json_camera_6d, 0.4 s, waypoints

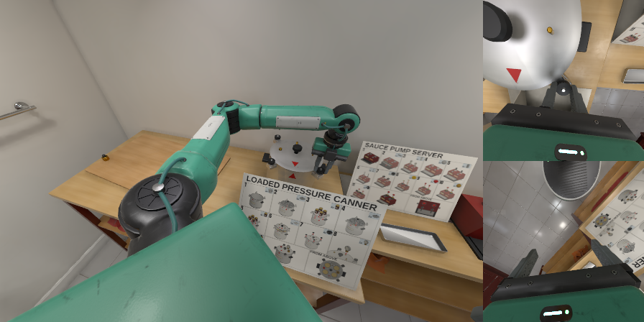R 369 247 185, 0 75 66, -54 -55 63, 110. L 309 30 624, 0 75 66, 92 25 -28, 27. Base. Head 57 41. Camera 1454, 0 -75 -66
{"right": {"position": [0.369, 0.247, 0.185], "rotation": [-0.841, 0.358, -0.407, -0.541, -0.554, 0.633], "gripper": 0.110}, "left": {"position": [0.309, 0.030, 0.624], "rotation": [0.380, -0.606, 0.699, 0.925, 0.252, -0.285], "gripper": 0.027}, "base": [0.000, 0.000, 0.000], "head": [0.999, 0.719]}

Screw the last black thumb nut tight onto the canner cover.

{"right": {"position": [0.369, 0.247, 0.185], "rotation": [-0.841, 0.357, -0.407, -0.541, -0.554, 0.632], "gripper": 0.110}, "left": {"position": [0.308, 0.031, 0.624], "rotation": [0.978, -0.137, 0.156, 0.208, 0.641, -0.738], "gripper": 0.022}, "base": [0.000, 0.000, 0.000], "head": [0.997, 0.720]}
